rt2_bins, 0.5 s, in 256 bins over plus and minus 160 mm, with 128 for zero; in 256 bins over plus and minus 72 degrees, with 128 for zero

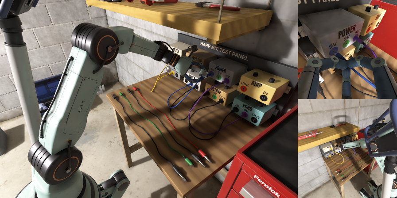R 660 12 147, 60 -66 -45, -80 -48 -35, 2, tips 0 -9 130, 8 2 133, -9 2 133. Base. Camera 96 -428 535, 40 70 -60, 84 -53 -6

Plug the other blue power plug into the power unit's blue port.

0 143 128 128 128 128 128 255 128 129 127 127 127 127 129 127 127 128 128 128
